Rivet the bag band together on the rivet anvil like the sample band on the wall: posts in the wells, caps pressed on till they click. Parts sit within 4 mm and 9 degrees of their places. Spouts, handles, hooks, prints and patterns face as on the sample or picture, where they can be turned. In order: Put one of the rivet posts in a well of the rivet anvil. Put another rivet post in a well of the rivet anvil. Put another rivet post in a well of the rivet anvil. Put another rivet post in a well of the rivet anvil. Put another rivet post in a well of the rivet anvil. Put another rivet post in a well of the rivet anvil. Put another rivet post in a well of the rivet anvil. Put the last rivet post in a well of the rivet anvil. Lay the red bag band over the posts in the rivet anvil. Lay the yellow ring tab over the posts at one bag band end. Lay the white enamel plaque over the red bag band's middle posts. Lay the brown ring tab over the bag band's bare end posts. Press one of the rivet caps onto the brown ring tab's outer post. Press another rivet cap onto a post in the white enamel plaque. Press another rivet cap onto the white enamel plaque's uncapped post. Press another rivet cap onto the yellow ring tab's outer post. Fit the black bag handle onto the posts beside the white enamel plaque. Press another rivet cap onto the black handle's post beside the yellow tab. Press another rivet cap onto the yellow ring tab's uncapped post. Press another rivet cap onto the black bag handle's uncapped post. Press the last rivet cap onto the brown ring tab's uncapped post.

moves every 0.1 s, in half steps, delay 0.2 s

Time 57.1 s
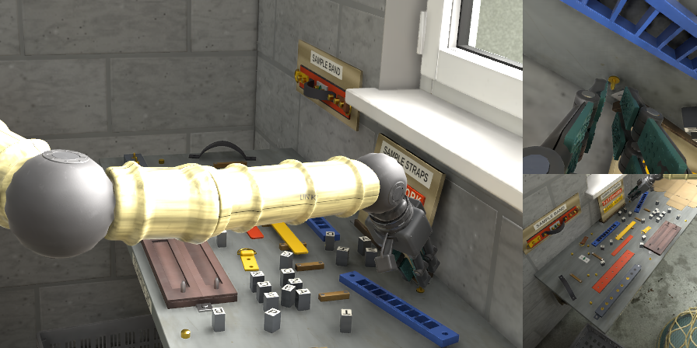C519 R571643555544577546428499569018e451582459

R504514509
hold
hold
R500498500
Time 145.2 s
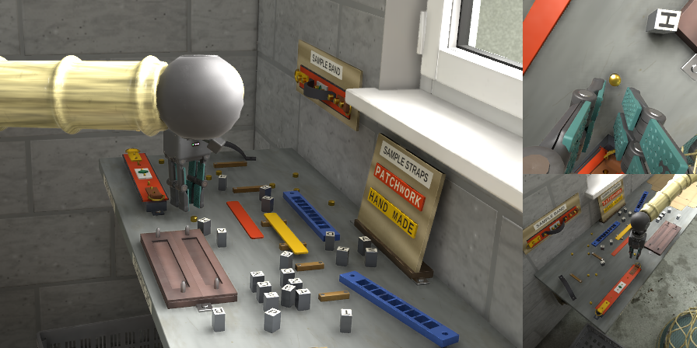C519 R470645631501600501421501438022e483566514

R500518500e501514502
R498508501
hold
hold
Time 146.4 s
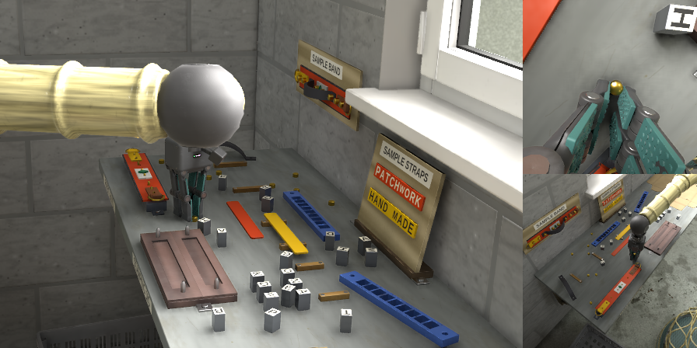C519 R471650631501600501422501438012e483568514

R484446516500512500500e501476516
R469438532500522500500e505472535
R451456552498530501500e511474558
R438482565497534500500e516484579
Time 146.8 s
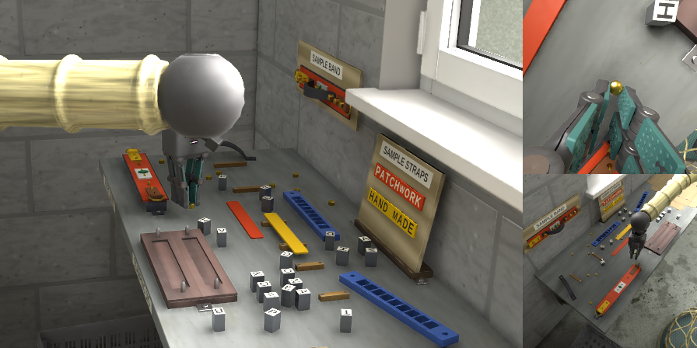C519 R468641634501600502418501443012e483565515

R435496567499532498500e515492587
R438500565500530500500e513500581
R453504548501522502500
R470508531501514502500
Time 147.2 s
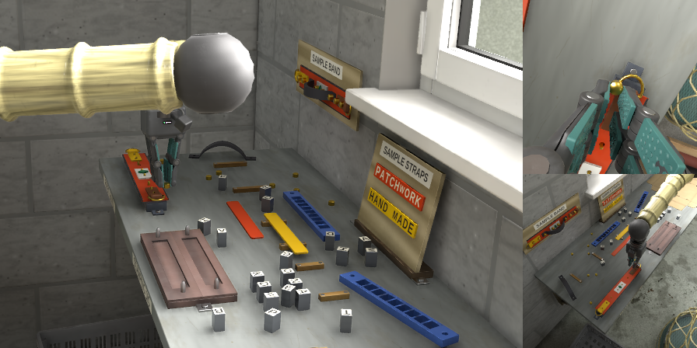C519 R454637649501600500406501467012e486561536

R486506515
hold
hold
hold
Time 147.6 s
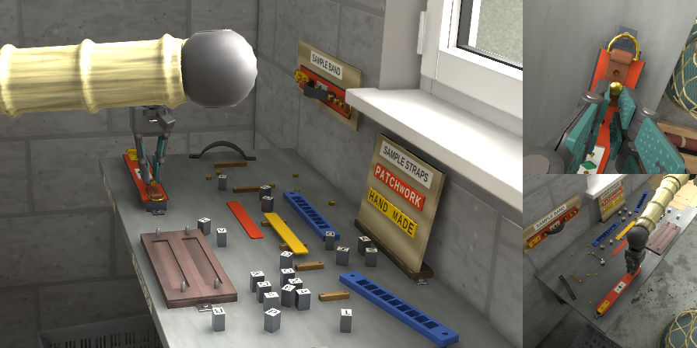C519 R450639653500600501404501473012e487561541

hold
hold
R502500499
hold
R500498500
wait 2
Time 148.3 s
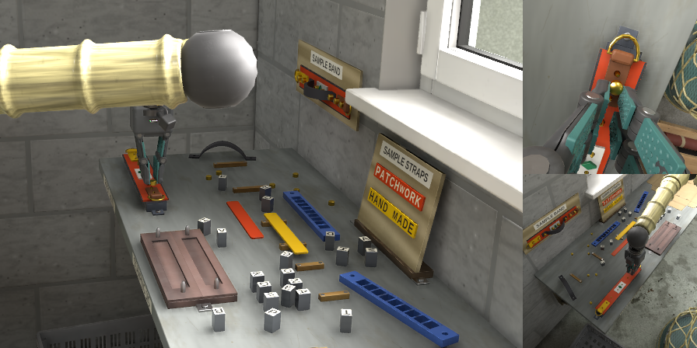C519 R450638653500600501404501473012e487561541

R501502494
R503506491
R503506491
R503506493
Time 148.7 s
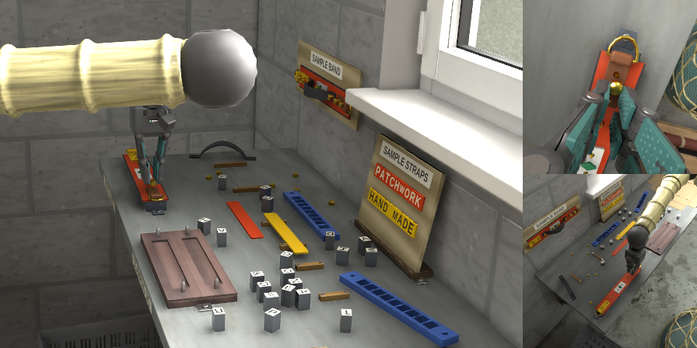C519 R450639652500600501404501473012e487561540

R502508496
R500510497e500512497
R500514500
R498514501
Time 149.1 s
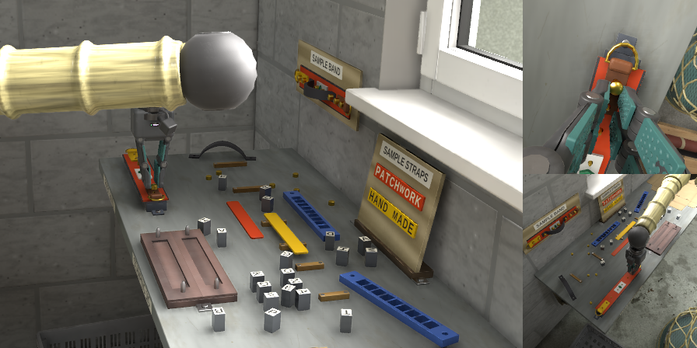C519 R451641651500600501404501473012e487562539

R498508501
hold
R500502500
hold
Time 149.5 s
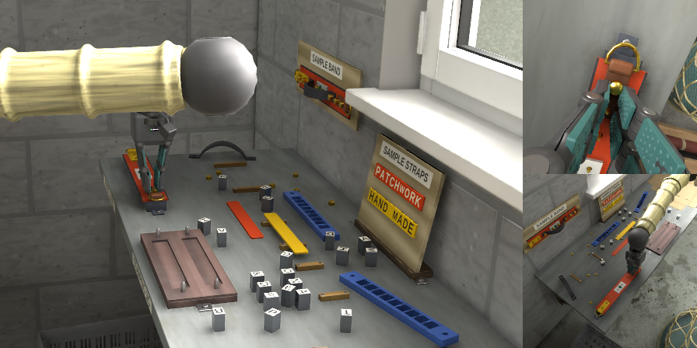C519 R451642651501600501404501473012e487563539

hold
R500508500
R500514500502500499500
R499514498
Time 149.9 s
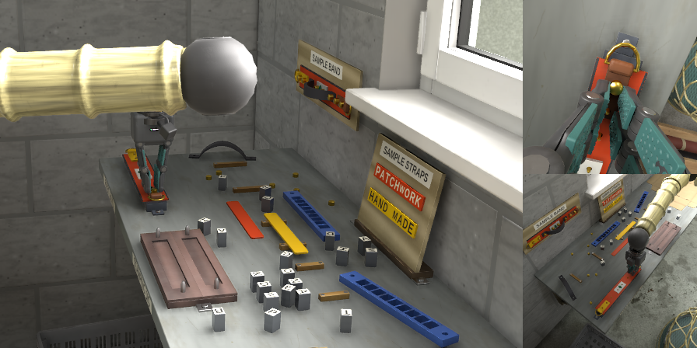C519 R451643651501600501404501473012e487563539

hold
hold
R500506500
R500500500500500503510
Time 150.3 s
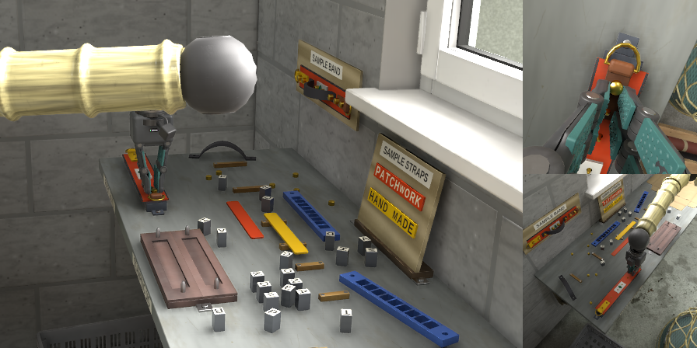C519 R451643651502600501404502473012e487563539

R500498500501500502506
R500500500500500500500
hold
R500496500e500506500
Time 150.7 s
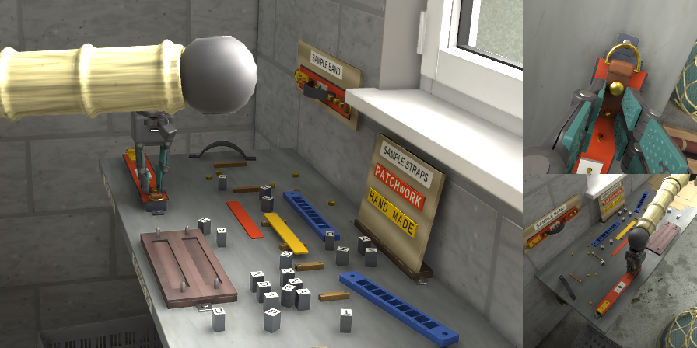C519 R451643651501600501404501473018e487563539

R498480501
R502466506500498500500
R520470540500490500500e501486529
R537484574500482500503e504502558
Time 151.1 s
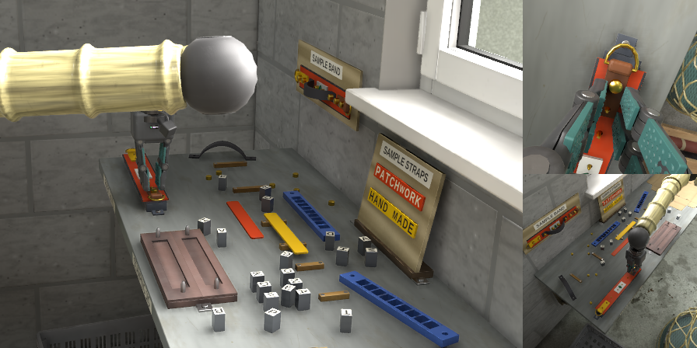C519 R451639651501600501404501472018e487561539

R546498594500478500500e503508578
R547500599500476500500e500504583
R547500599502474499500e497506583
R548500600502474499500e494506582
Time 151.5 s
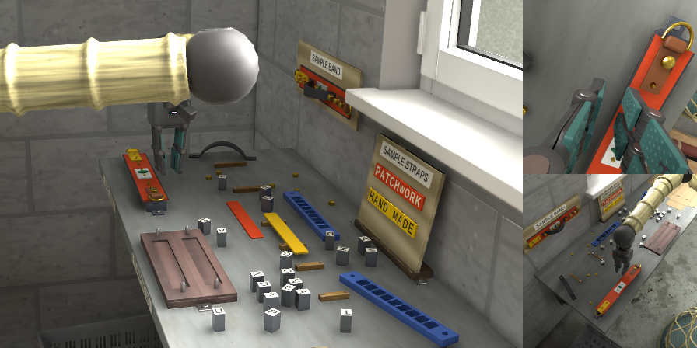C519 R460637669500600500409500458021e487562554

R549506598503476500500e493514581
R545512593502478499500e491520577
R534520569502482499500e491516560
R519526541502488499500e494516536
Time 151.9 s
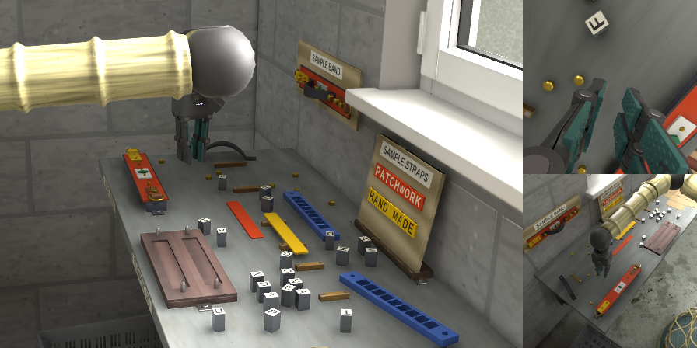C519 R471638690500600500418500442021e485564572

R510516518
hold
hold
R498498501
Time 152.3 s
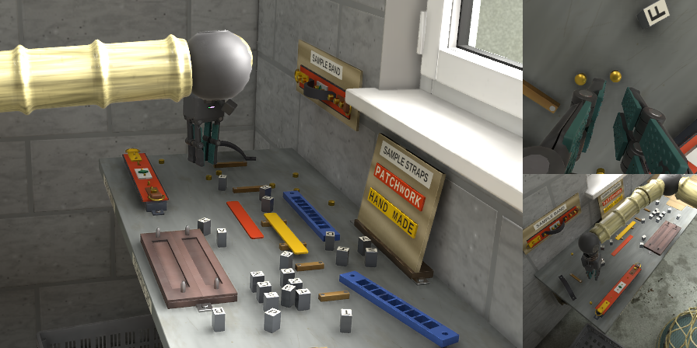C519 R474642695500600501422500438021e484567577

hold
hold
R502508499
R504518495
R504522495
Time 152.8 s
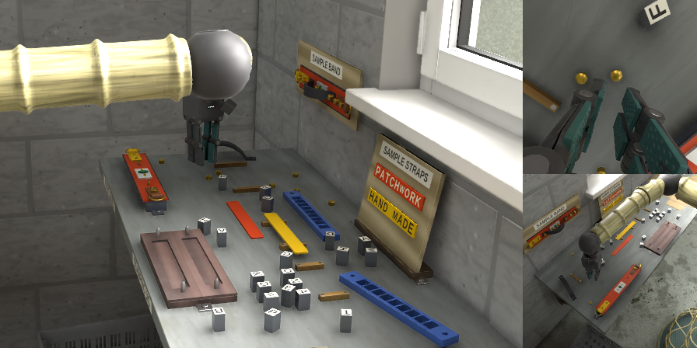C519 R474642695500600501422501438021e485567577

R504520495
R500524497e501516502
R500526500e501518502
R500520500e500510500
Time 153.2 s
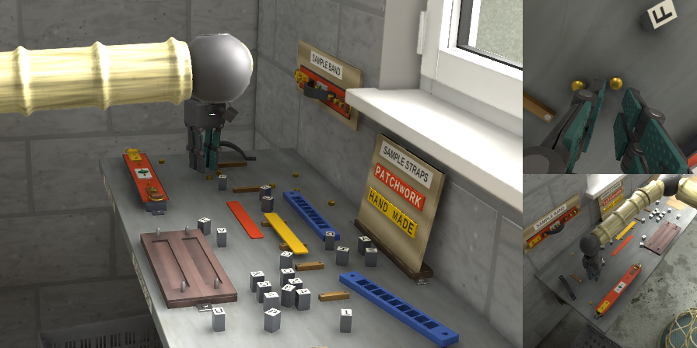C519 R475646694500600501422501438021e485568577

R500508500e500508500
Re500504500
hold
hold
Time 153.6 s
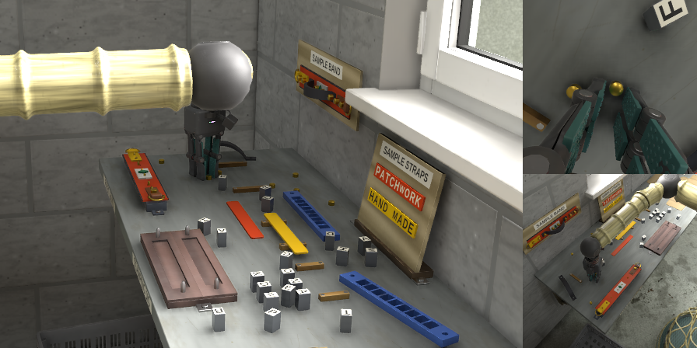C519 R475649694500600501422501438021e485571577

R500500500500500500479
hold
hold
hold
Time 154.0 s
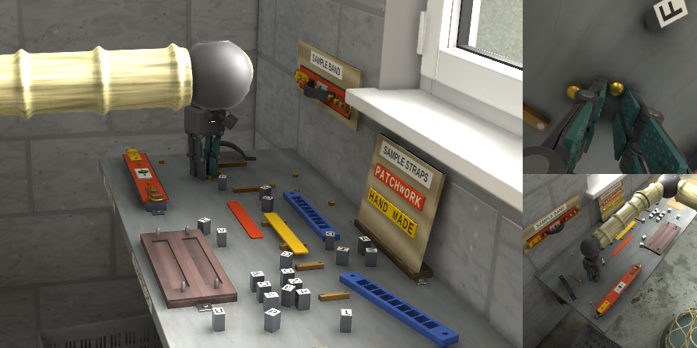C519 R475650694500600501422501438013e485571577

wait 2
R497482500
R492462499500502500500
R468444496499512498500e499470496
R441442492499524498500e498466497
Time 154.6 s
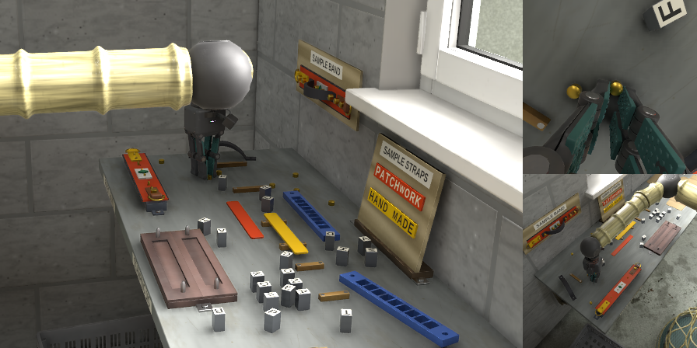C519 R474648694500600501422501438012e485570577

R416458488500530500500e497468500
R401482484498532501500e497484507
R395496483498532501500e496488512
R398504486498530501500e495492518
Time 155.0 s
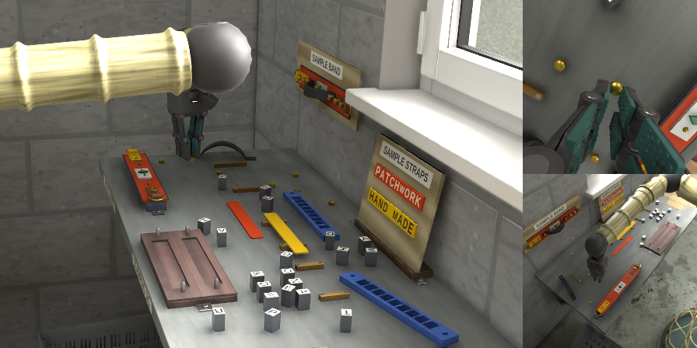C519 R463638693501600501413502450012e484563576

R420506487498522501500e495498518
R448508492498514501500e498502511
R476506497
hold
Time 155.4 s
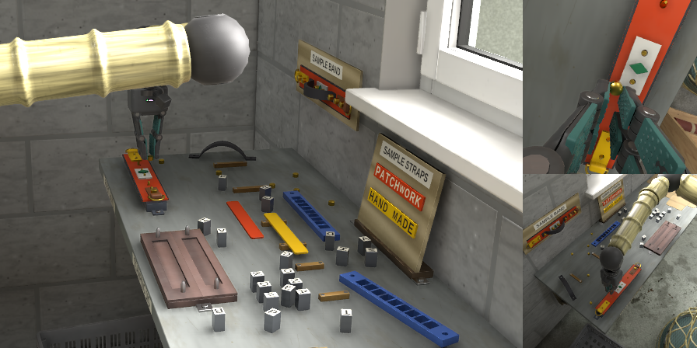C519 R441638690502600501404502471012e483561580

hold
R500500500
hold
R501502494
R503506491
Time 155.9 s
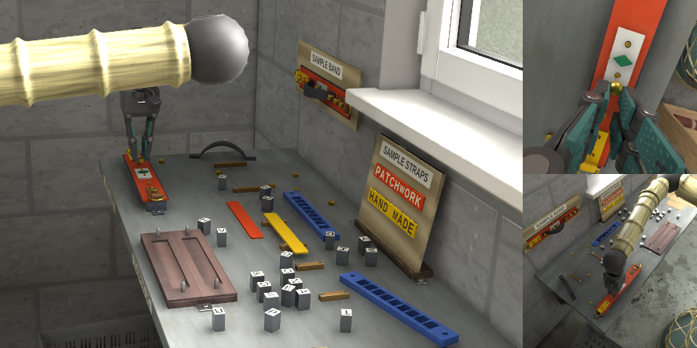C519 R439638689501600500404501472012e483561580

R503506491503502500500
R500508493
R499508496500500500500
R500510500
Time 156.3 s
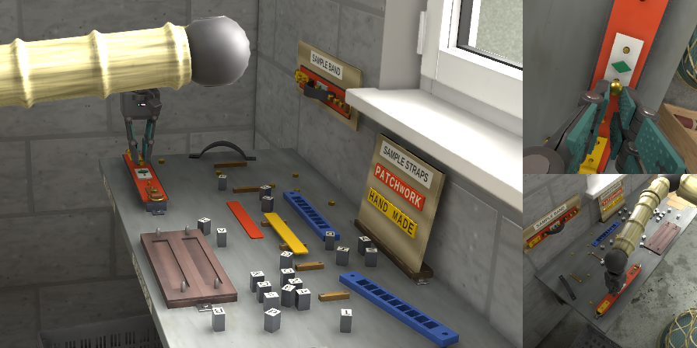C519 R440640687501600501404501473012e484562578

R501512502
R500514500
R500510500
Re500508503
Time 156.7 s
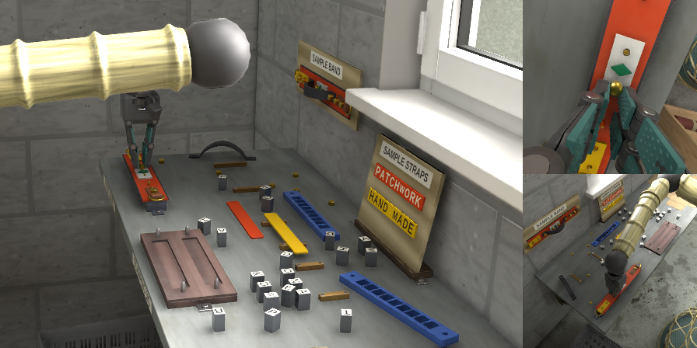C519 R440642687501600501404501473012e484562578

hold
hold
R500500500
R500500500500500500510
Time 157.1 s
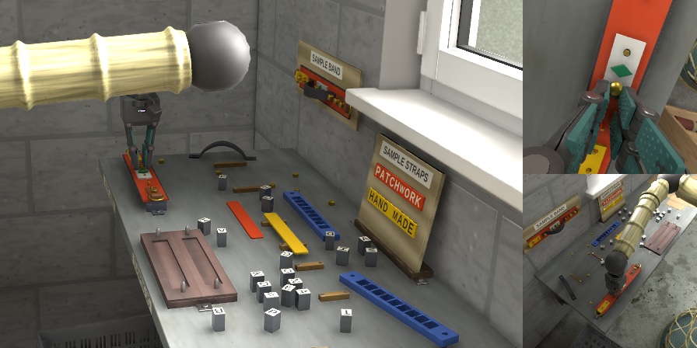C519 R440643687501600501404501473012e484563579

R500500500500500500506
hold
hold
R500496500
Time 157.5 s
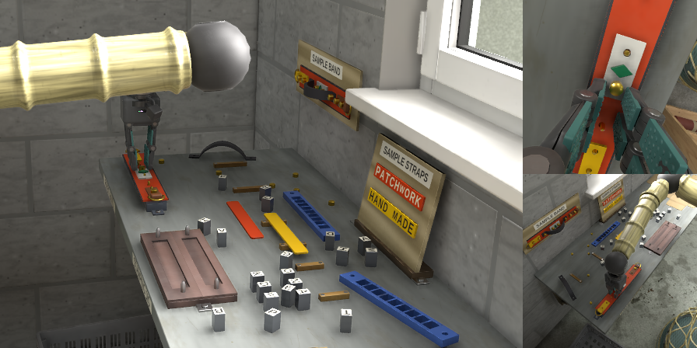C519 R440643687501600501404501473018e484563578

R500482500
R504470499
R535472498500506500500e503490481
R570484495500512500503e507500468
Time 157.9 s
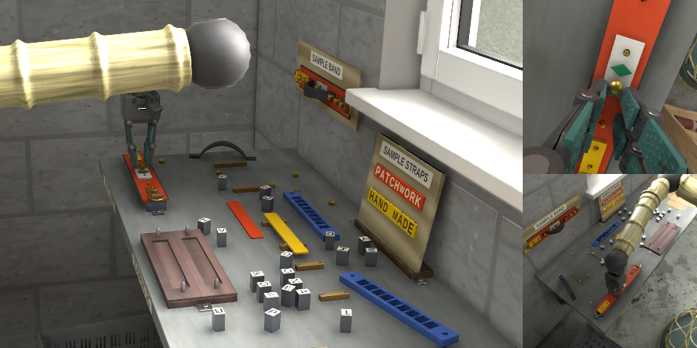C519 R440639687501600501404501473019e484561578

R592494492500516500500e508504463
R599498492500518500500e506502464
R599500492500518500500e505506469
R602500492500516500500e505506472
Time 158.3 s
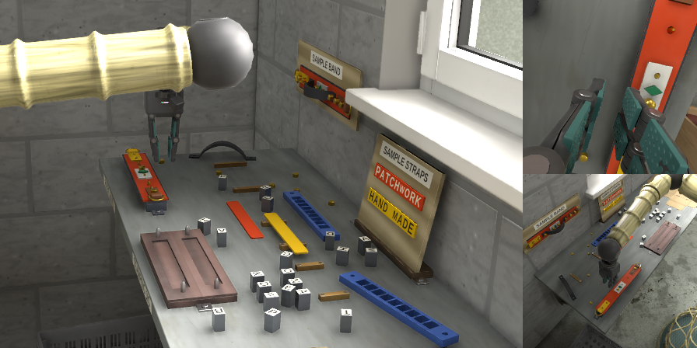C519 R455637686501600501402501482022e485561572

R602500492500516500500e504504478
R599498492500518497500e503504483
R602498492500518497500e502506486
R600500493502516499500e502508489
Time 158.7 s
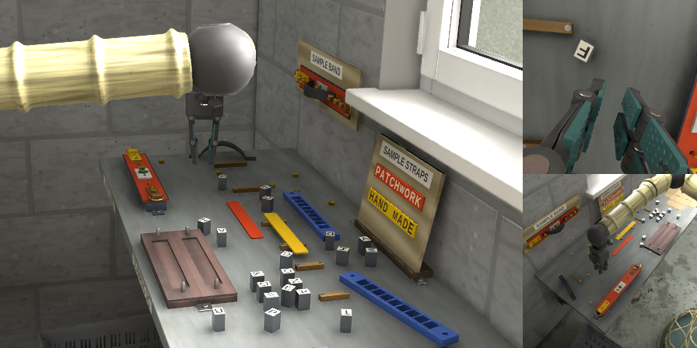C519 R478637684500600501400500494022e486562566

R602500492500516500500e501504494
R602500492499518498500e500504500
R602500492500518497500e501508504
R599502492500516497500e500508507
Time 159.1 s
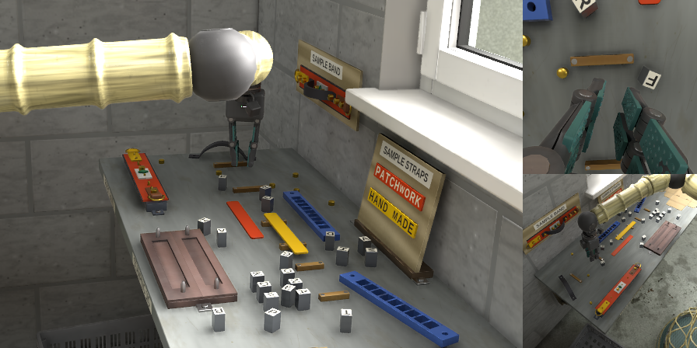C519 R500637682500600500400500507022e487564564

R597506493500516497500e499508513
R589514494499516498500e498514518
R564520497500512500500
R538522498502506499500
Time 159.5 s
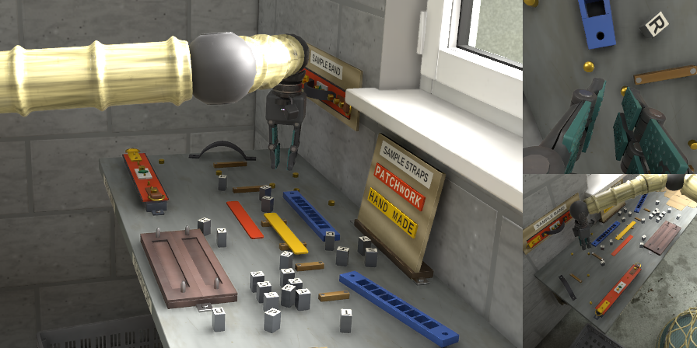C519 R521638680501600500402501520022e486566566

R516514499500502497500
hold
hold
hold
